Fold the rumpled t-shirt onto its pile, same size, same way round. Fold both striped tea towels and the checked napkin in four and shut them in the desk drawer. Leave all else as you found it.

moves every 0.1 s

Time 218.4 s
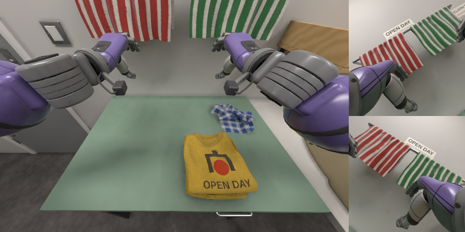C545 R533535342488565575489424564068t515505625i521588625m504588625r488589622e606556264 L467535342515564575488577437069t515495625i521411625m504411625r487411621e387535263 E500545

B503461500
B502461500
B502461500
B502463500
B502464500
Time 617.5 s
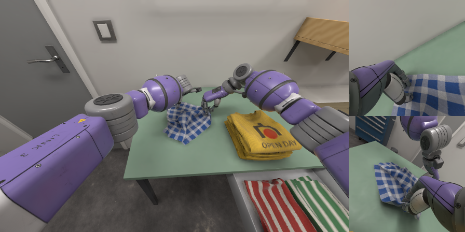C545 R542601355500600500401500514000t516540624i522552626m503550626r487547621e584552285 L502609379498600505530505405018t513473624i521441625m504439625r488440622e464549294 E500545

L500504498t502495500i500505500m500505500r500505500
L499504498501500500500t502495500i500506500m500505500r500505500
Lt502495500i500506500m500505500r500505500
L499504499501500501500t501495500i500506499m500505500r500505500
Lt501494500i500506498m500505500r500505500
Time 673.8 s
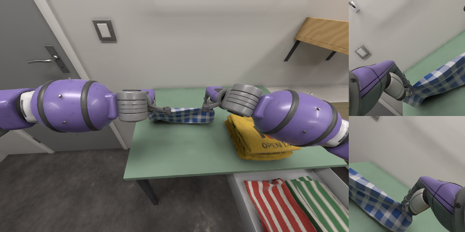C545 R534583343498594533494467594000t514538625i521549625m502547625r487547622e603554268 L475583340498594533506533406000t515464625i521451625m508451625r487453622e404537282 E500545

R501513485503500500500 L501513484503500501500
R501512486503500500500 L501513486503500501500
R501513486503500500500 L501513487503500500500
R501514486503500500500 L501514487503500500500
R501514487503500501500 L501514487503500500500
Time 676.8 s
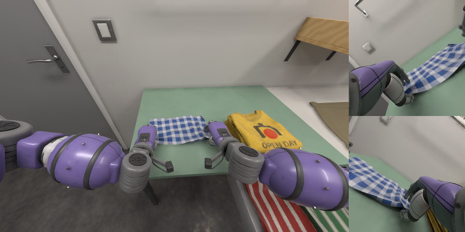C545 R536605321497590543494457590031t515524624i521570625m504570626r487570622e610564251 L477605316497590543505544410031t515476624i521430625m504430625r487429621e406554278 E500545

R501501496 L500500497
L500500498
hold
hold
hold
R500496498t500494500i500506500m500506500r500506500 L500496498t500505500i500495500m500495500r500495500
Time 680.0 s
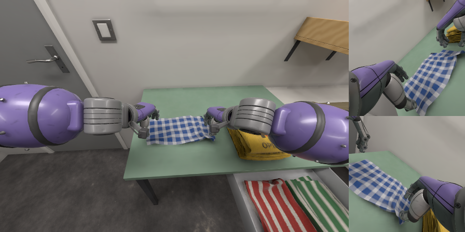C545 R534592321498600508487491599035t515522624i521572625m504573625r487574622e608551263 L477586320505599517469517407062t515491625i521415626m503415625r487414621e393532272 E500545

R500510500497513499500t500498500i500501500
R500511500497512499500
R500512500497510499500
R500513501498508500500
R500513501499506500500
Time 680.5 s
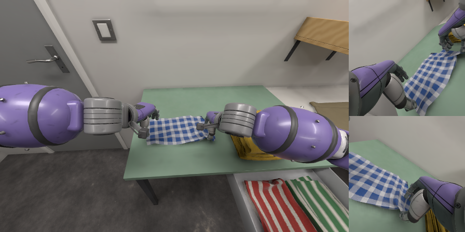C545 R534598321500600503509497600037t515521624i521573625m504573625r487574622e603556267 L477586320505599517469517407062t515491625i521415626m503415625r487414621e393532272 E500545

R500513500499505500500e496504502
R499514499499504500500
R500513500500503500500
R500511500500503500500
R500508501500502500500
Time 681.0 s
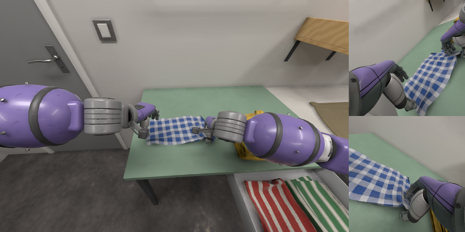C545 R534606321500600502517498598037t515521624i521573625m504573625r487574622e601559268 L477586320505599516469517407062t515491625i521415626m503415625r487414621e393532272 E500545

R500504500
hold
hold
R500500500
Rt500505500i500495500m500495500r500494500
hold
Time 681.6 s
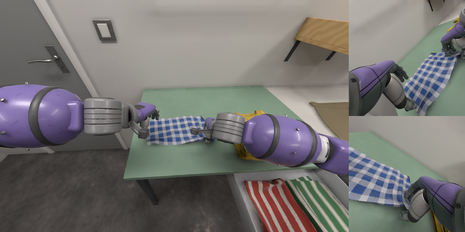C545 R534607321500600502518498598033t515523624i521570625m504571625r487571622e601559268 L477586320505599517469517407062t515491625i521415626m503415625r487414621e393532272 E500545

R500500501i500495500m500495500r500494500
Rt500504500i500495500m500495500r500494500
Ri500495500m500495500r500494500
Rt500504500i500495500m500495500r500494500
Rt500504500i500495500m500495500r500494500
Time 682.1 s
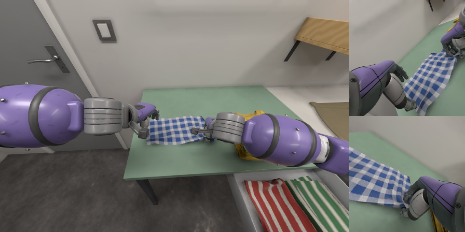C545 R534607321500600502518498598020t515528624i521563625m504563625r487562622e601559268 L477586320505599517469517407062t515491625i521415626m503415625r487414621e393532272 E500545

Rt500504500i500495500m500495500r500494500
Rt500504500i500495500m500495500r500494500
Rt500504500i500495500m500495500r500494500
Rt500504500i500495500m500495500r500494500
Rt500505500i500494500m500495500r500494500
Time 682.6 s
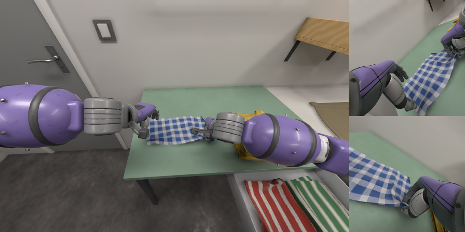C545 R534607321500600502518498598008t515533625i521556626m504556625r487552622e601559268 L477586320505599517469517407062t515491625i521415626m503415625r487414621e393532272 E500545

Rt500505500i500494500m500495500r500494499
Rt500506500i500493499m500494500
Rt501507500i499492498m501494500
Rt501507499m501494499
Rt500509499
Rt502518494i499491496m500493496
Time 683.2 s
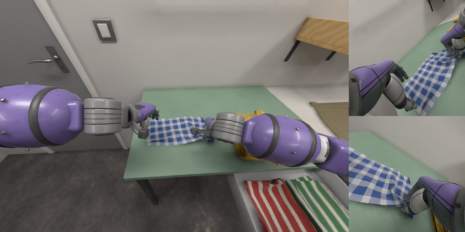C545 R534607321500600502518498598000t515536626i521551626m504551627r487548621e601559268 L477586320505599516469517407062t515491625i521415626m503415625r487414621e393532272 E500545

Rt503530487i498483493m501490494
Rt505540479i497477489m501486492
hold
hold
hold
R500500501
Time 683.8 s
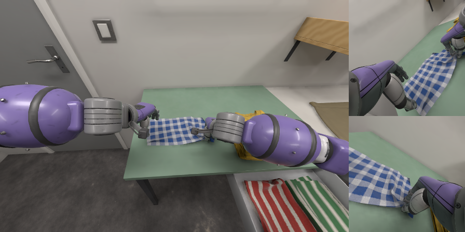C545 R534607321500600502518498598000t515536626i522548625m507552627r487548621e601559268 L477586320505599517469517407062t515491625i521415626m503415625r487414621e393532272 E500545

hold
R500500501
R500500501
hold
R500500501
hold
R501500501
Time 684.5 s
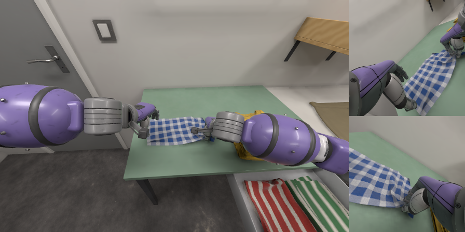C545 R534607322500600502518498598000t515536626i522548625m507552627r487548621e601559268 L477586320505599516469517407062t515491625i521415626m503415625r487414621e393532272 E500545

hold
hold
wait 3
R500498498
R501496496501499500500
R503494494503497500500
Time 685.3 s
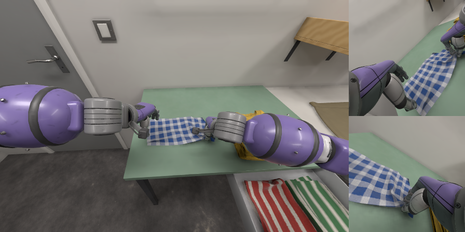C545 R535606321500600502517498598000t515537626i522548625m507552627r487548621e601559267 L477586320505599516469517407062t515491625i521415626m503415625r487414621e393532272 E500545

R504493491504495499500
R504494490504495499500
R504495489504495499500
R504497489504495500500
R504500488503495500500
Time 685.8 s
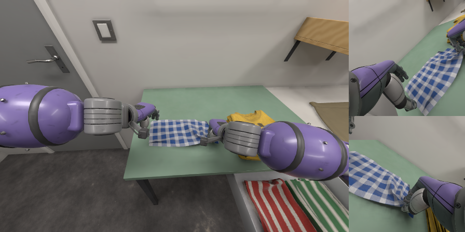C545 R537603316501599511507489599000t515537626i522548625m507553627r487548621e607557262 L477586320505599516469517407062t515491625i521415626m503415625r487414621e393532272 E500545

R504502488502495500500
R504502489501495500500
R504504489501495500500
R503505489501495500500
R503505491501497500500
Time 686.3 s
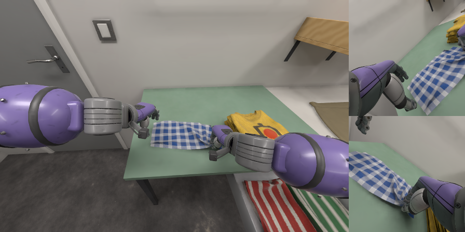C545 R539605310500599513499487599000t515537626i522548625m507553627r487548621e611556255 L477586320505599516469517407062t515491625i521415626m503415625r487414621e393532272 E500545

R502503494501498500500
R501502497
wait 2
R500500500
Rt505539480
R500500499t503528487i498490495m498492494r500505501
R500500498t501505496i499507500m498506498r499514501
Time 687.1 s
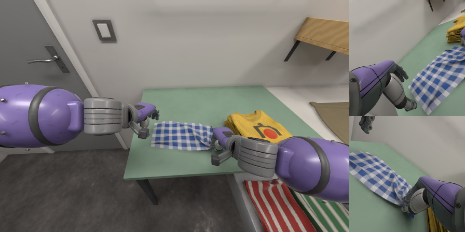C545 R539606309500599514498486599000t515537626i522549625m506552627r487548621e612556253 L477586320505599517469517407062t515491625i521415626m503415625r487414621e393532272 E500545

R500500497t500489499i500519500m498514499r500518501
R500500497t500485499i500519500m499513499r500519501
R500501497t500483501i500517500m499514500r501511499e501497501
R500501497t500492501i500507500m500507500
R500500497t500498500i500501500m500503500
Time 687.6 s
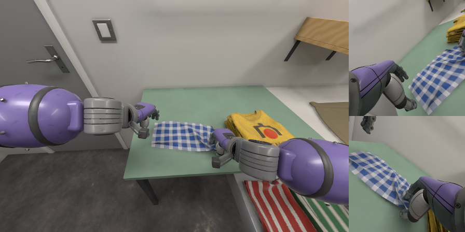C545 R539606307500599514498486599032t515523624i521571625m504570625r487570622e613555253 L477586320505599516469517407062t515491625i521415626m503415625r487414621e393532272 E500545

R501500497t500501500
R501500497
R500501497
hold
hold
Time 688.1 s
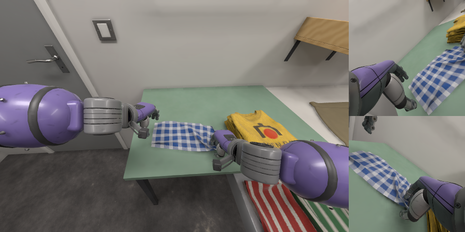C545 R540606306500599514498486599031t515524624i521570625m504570625r488570621e613555252 L477586320505598517469517407062t515491625i521415626m503415625r487414621e393532272 E500545

hold
R500496499500498500500t500495500i500505500m500505500r500505500
R500491498499496500500
R500487498498493500500
R501485500498490499500
R501484502498486499500
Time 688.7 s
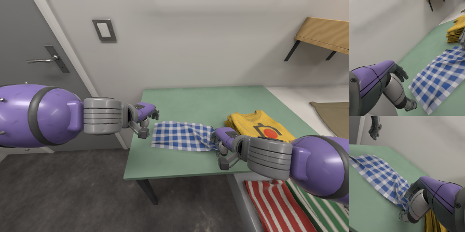C545 R540601305499599512488488599040t515519624i521575625m504575625r487575621e615551251 L477586320505599517469517407062t515491625i521415626m503415625r487414621e393532272 E500545

R500484505498484499500
R500486508497484500500
R500488511497484500500
R501489515498484499500
R500491517498485499500
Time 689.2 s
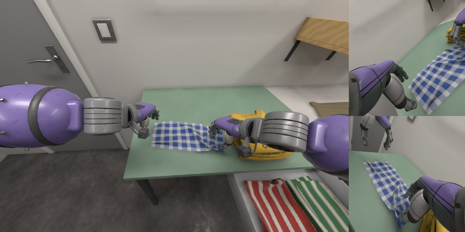C545 R540594310498600507459493591041t515519624i521575625m504575625r487575621e618544249 L477586320505598517469517407062t515491625i521415626m503415625r487414621e393532272 E500545

R500494515498488500500
R500495511499492500500
R500498506500496500500
hold
hold
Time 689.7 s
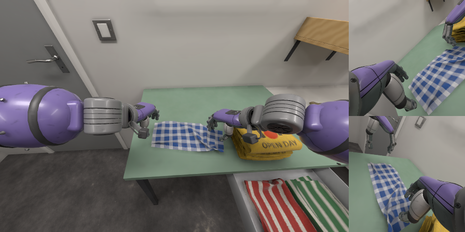C545 R540592314497600505448494585041t515519624i521575625m504575625r487575621e617542251 L477586320505599517469517407062t515491625i521415626m503415625r487414621e393532272 E500545

hold
R499500499500498500500t500495500i500505500m500505500r500505500 L501500504499504500500
R497500498500495500500t500489500i500511500m500511500r500511500 L503500508499507501500
R495500497499491500500 L505501513499511501500
R493500496499489500500 L507501516498515501500e504490504
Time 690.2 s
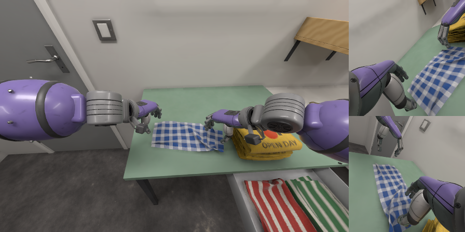C545 R538592313497600504440495580060t515510624i521585625m504585625r487585621e617542251 L478587324506599514457515411062t515491625i521415626m503415625r487414621e393531272 E500545

R492500497500488499500e498497505 L509501517497516502500
R491500497500487499500 L510500516498516502500
R491499497500487500500 L510501514498516501500
R490501496499488500500 L510502513498517501500
R490500497500488500500 L512502512498517502500
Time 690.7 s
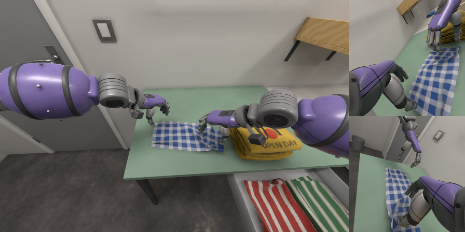C545 R533592312497600503423496564062t515508624i521585625m504586625r487586621e616542254 L484587331506600508432510428062t515491625i521415626m503415625r487414621e398526276 E500545

R490500498500488500500 L513503511498516502500
R489500498499488500500 L514503508498516502500
R489500498499487500500 L515503507498517502500
R488500498500487500500 L516504505498517501500
R488501499500487499500 L517504503499516501500
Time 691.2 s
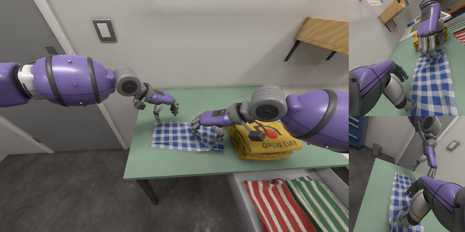C545 R527592310497600502411496545062t515508624i521585625m504586625r487586621e613543259 L491589335504600502413505451062t515491625i521415626m503415625r487414621e406525283 E500545

R486502499500486499500 L519505502500516501500
R486503499500486499500 L520507501500517501500
R485504500500486499500 L521508500500516501500e521509512
R485504500499487499500e488501516 L521507499500515501500
R486504500499488500500 L520508498500514502500
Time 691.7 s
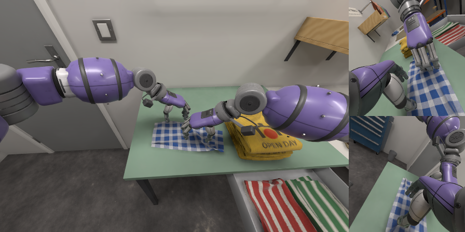C545 R519594310498600500402498521062t515508624i521585625m504586625r487586621e607545267 L502593335502600501403502478062t515491625i521415626m503415625r487414621e417530289 E500545

R486504500500488500500 L520508498500514501500
R487506500500489499500 L520508497500513501500
R487505501500490499500 L520508496500512501500
R489504501500491500500 L516507496500510501500
R492503500500493500500 L511505497500507501500
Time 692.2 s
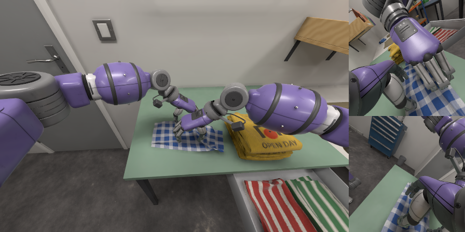C545 R513596310499600500400499502062t515508624i521585625m504586625r487586621e601547273 L512596333500600500400500499062t515491625i521415626m503415625r487414621e428536293 E500545

L506503498
R498500500 L503501499500501500500
R500500501
hold
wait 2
L499499501
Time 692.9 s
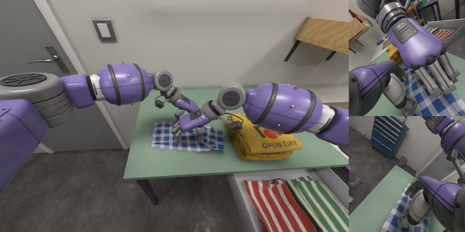C545 R512596310499600500400499501062t515508624i521585625m504586625r487586621e599548274 L513597333500600500400500501062t515491625i521415626m503415625r487414621e430537294 E500545

hold
hold
hold
R500503500500501500500 L500503500
R501507501 L500507501
R501511502500502500500 L500511501
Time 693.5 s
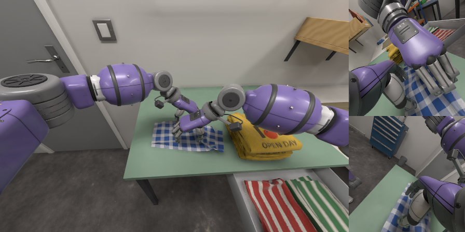C545 R513598311499600500400499502062t515508624i521585625m504586625r487586621e600548274 L513598333500600500400500501062t515491625i521415626m503415625r487414621e430538294 E500545

R500513503500503500500 L499514501
R500515501500503500500 L499515501
R500515500500502500500 L500515500e503506500
R500515500 L501515500e503505500
R500515500 L500515500
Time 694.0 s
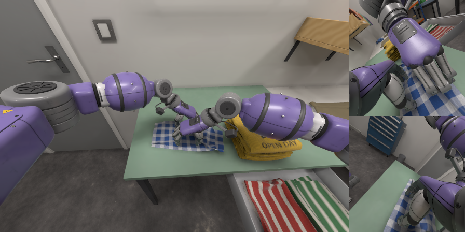C545 R513605311499600500400499506062t515508624i521585625m504586625r487586621e599551273 L512606334500600500400500501062t515491625i521415626m503415625r487414621e431541294 E500545

R500513500 L500512500
R500509500 L500508500
L500504500
hold
Lm501499501
hold
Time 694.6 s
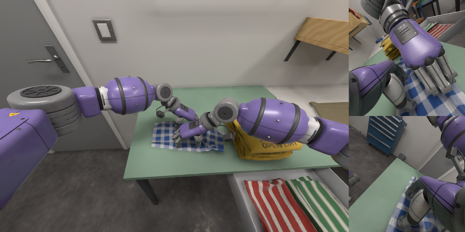C545 R513609311499600500400499506062t515508624i521585625m504586625r487586621e599553273 L513609334500600500400500501062t515492625i521415626m504415625r487414621e431543294 E500545

Rt500505500i500497500m500497500r500497500 Lt500497500i500502500m500502501r500503500
Rt500507500i500495500m500495500r500495500 Lt500495500i500505500m500505500r500505500
Ri500495500r500495500 Lr500505500
R500501501t500505500i500495500m500495500r500495500 Lt500496500i500505500m500505500r500505500
Rt500504500i500495500m500495500r500495500 Lt500496500i500505500m500505500r500505500
Rt500504500i500495500m500495500r500495500 Lt500496500i500505500m500505500r500505500
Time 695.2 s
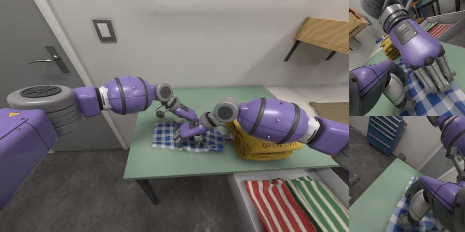C545 R513609311499600500400499506051t515513624i521579625m504580625r488579621e599553273 L513609334501600500400501501054t515489625i521420626m504420625r487421621e431543294 E500545

Rt500504500i500495500m500495500r500495500 Lt500496500i500505500m500505500r500505500
Rt500504500i500495500m500495500r500495500 Lt500496500i500505500m500505500r500505500
Rt500504500i500495500m500495500r500495500 Lt500495500i500505500m500505500r500505500
Rt500505500i500495500m500495500r500495500 Lt500495500i500506500m500505500r500505500
Ri500495500m500495500r500495500 Lt500495500i500506500m500505500r500505500
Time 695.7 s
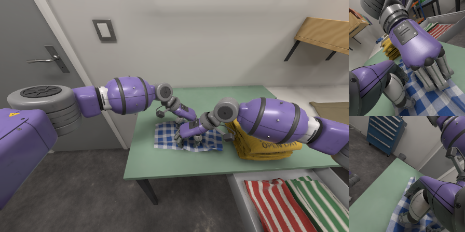C545 R513609311499600500400499506040t515517624i521571625m504572625r488572621e599553273 L513609334501600500400501501044t515485625i521425626m504428625r487429621e431543294 E500545

Rt500505500i500495500m500495500r500496500 L499504500t500494500i500506500m500505500r500504500
Rt500505500i500495500m500495500r500496500 Lt500494500i500507500m500505500r500504500
Rt500505500i500495500m500495500r500496500 Lt500494500i500507500m500505500r500504500
Rt500506500i500494500m500495500r500496500 Lt500494499i500508499m500505500r500504500
Rt500506500i500494500m500495500r500496500 L498504500t500494500i500508499m500505500r500504500
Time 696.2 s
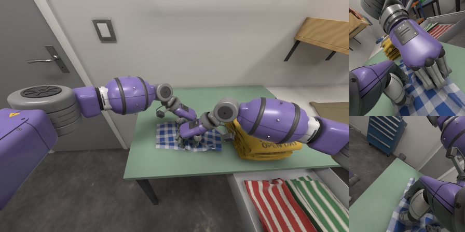C545 R513609312499600500400500506028t514521625i521564626m504565625r488565621e599553273 L513609334501600500400501501030t515478625i521432626m504435625r487435621e431543294 E500545

Rt501506500i500494500m500495500r500496500 Lt500494500i500508499m500505500r500504500
Rt501507500i500494500m500495500r500496500 Lm500505500r500504500
Rt501507500i500494500m500495500r500496500 Lt500494500i500506500m500505500r500504500
R500502500t500507500i500493500m500495500r500495500 Lt500493500i500505500m500505500r500505500
Rt500508499i500493499m500495500r500495500 Lt500493500i500505500m500505500r500505500
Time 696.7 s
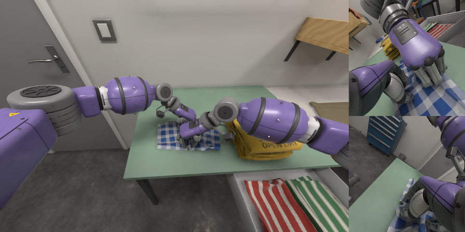C545 R513609312499600500400499506013t515528625i521556626m504558626r488559621e599553273 L513609334500600500400500501016t515472625i521440626m504443625r487441621e431543294 E500545

Rt500508500i500492499m500494500r500495500 Lt500492500i500506500m500505500r500505500
Rt500508499i500492498m500494499r500495500 Lt500492500i500506500m500505500r500505500
Rt501507500m500494500r500495500 Lt500491499i500507500m500506500r500505500
Rt501502499m500494499r500495500 Lt501490499i500507499m500506500r500505500
Rt502511497i499495498m501497499r500494500 Lt501493499i500507498m500504499r500505500
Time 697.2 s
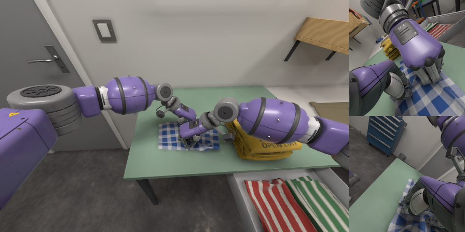C545 R513609312499600500400499506002t514533626i522550626m503551626r487551622e599553273 L513608334500600501400500501002t514465626i521448626m504449626r487449622e432543294 E500545

Rt503525491i498487494m501493496 Lt502483494i499509496m500505497r500504500
Rt505537484i497480490m501491494 Lt504469487i498517493m501509495
Rt506539481i496478489m501490494 Lt505460480i497523489m501512493
Ri495479489
hold
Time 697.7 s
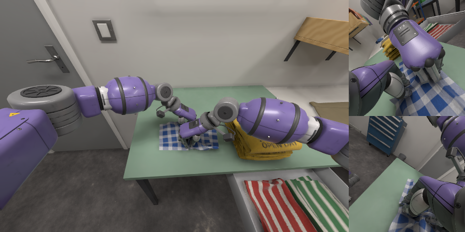C545 R513609312499600500400499506000t513535625i521549625m506550625r487549622e599553273 L513608334501600500400501501000t514463625i521450626m501450625r487453622e432543294 E500545

hold
hold
Lm504512494
hold
hold
L498505500500500500500
Lt505461480
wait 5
R500502500500501501500
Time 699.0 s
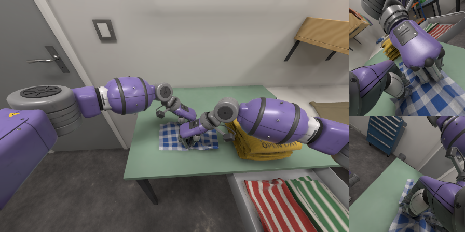C545 R513609312499600500400499506000t513535625i521549625m506550625r487549622e599553273 L513608334501600500400501501000t514463625i521450626m502450626r487453622e431543294 E500545

L498504500500500500500
hold
hold
R500502500499500501500 L498505500499500499500
hold
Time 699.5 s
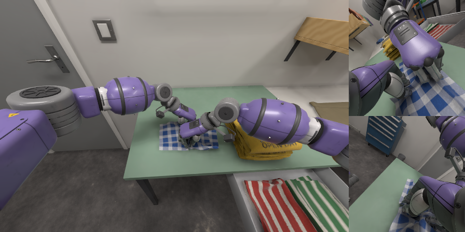C545 R513609312498600500400498506000t513535625i521549625m506550625r487549622e599553273 L513608334502600500400502501000t514463625i521450626m502450626r487453622e431544293 E500545

hold
hold
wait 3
R500499500500499500500 L498501500
R500494499 L498497500500500501500
R500489500500499500500e501491502 L499491500
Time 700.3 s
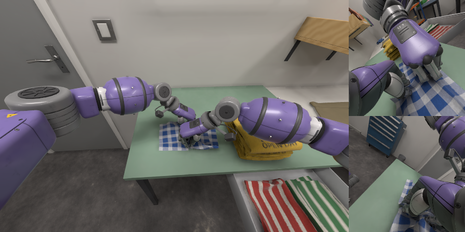C545 R513607311498600500400498505000t513535625i521549625m506550625r487549623e599553272 L512608333502600500400502501000t514462625i522449626m501450626r487453622e430544293 E500545

R500484500500498499500 L499485501
R500483500500497499500 L500483501500499501500i497523489
R500483499 L500483500
R500483499499498499500 L500482501500499501500
R500484500499498499500 L499484500
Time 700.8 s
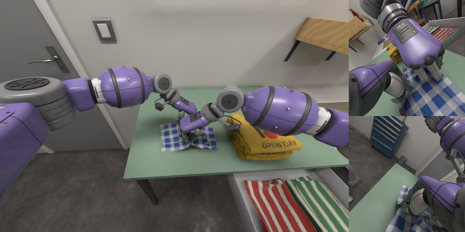C545 R513598311499600500400499501000t513535625i521549625m506550625r487549623e599549274 L512599334501600500400501499000t514463625i521450626m502450626r487453622e429539294 E500545

R499487500500498499500 L499487501500500501500e501488502
R500491500 L500491501
R500495499500499500500 L501494500
L500498500
hold
hold
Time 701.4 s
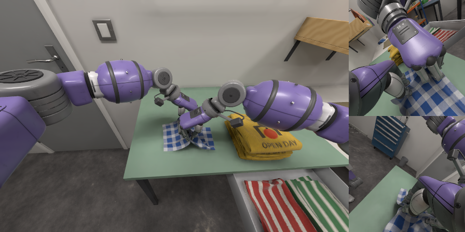C545 R513595311500600500400500499000t513535625i521549625m506550625r487549623e599547275 L512595334500600500400500499000t514463625i521450626m502450626r487453622e429535294 E500545

hold
R500495499 L500495500500499500500
R501490499500499500500 L499490500
R501483499500498500500 L499483499500498500500
R501480498500498499500 L499479499500498500500
R501477497500498500500 L499477498500498500500
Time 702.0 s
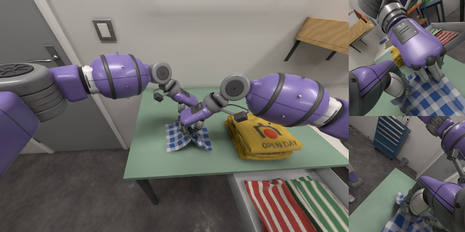C545 R513588311500600500400500497000t513535625i521549625m506550625r487549623e599544276 L512589333500600500400500497000t514463625i521450626m502450626r487453622e428532294 E500545

R501477497500498500500 L499477498500498500500
R501477498500498500500e501486502 L499476499500497500500
R501478498499497500500 L499476499
R502477498 L499477498500498500500e497483498
R502477498500498500500 L499477498500498501500
